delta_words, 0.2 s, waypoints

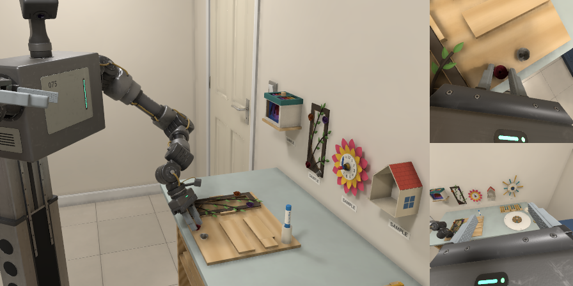R -309 165 719, 96 19 21, 24 -15 -96, 110. L -64 740 1244, 48 85 -22, -41 0 -91, 33. Base. Camera 770, 0 33 94, 100 0 0

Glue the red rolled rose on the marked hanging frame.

R right 0 L away 1 tipaway 0 close 3
